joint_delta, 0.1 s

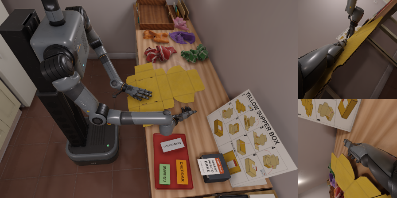R joints 20 12 8 73 78 -56 61, 687 -170 917, 28 94 20, 71 -6 -70, 0, tips 67 95 79, 27 81 105, 6 85 111, -16 79 106. L joints 7 33 -66 84 -97 -38 123, 441 -9 765, 66 -21 -72, -60 42 -67, 25, tips 57 -104 73, 33 -140 99, 6 -150 104, -21 -141 101. Torso joints 709. Base. Camera 368 -780 1743, 10 62 -78, 99 -8 6

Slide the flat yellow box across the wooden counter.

R503500500495501500499500t500500500i500500500m500500500r500500500 L518488484456450460537501t500500501i500502501m500500500r500497497 B500500500
